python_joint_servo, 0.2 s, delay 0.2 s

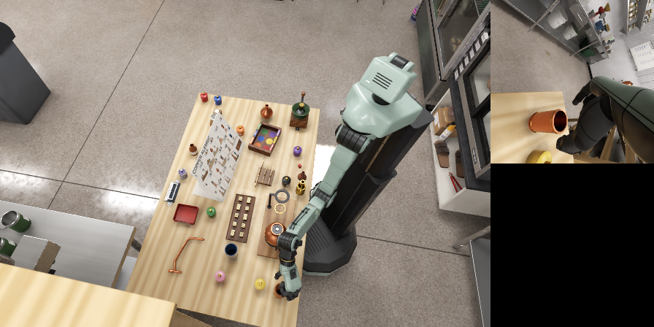R joints -25 6 109 25 -79 -71, 524 299 149, 42 0 -91, -3 100 -1, 55, tips 19 5 149, 20 106 150, 8 52 89, -13 49 79. Torso joints 743. Base. Camera 738 443 1634, -20 -46 -86, -89 45 -3
arm.servo_j([-0.444, 0.110, 1.896, 0.431, -1.380, -1.245])
arm.gripper.move(0.055)
arm.move_thumb(0.019, 0.005, 0.149)
arm.move_index(0.020, 0.106, 0.150)
arm.move_middle(0.008, 0.052, 0.089)
arm.move_ring(-0.013, 0.049, 0.079)
torso.move(0.743)
base.move(0.000, 0.000, 0.000)

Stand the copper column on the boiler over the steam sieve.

arm.servo_j([-0.442, 0.104, 1.887, 0.438, -1.362, -1.254])
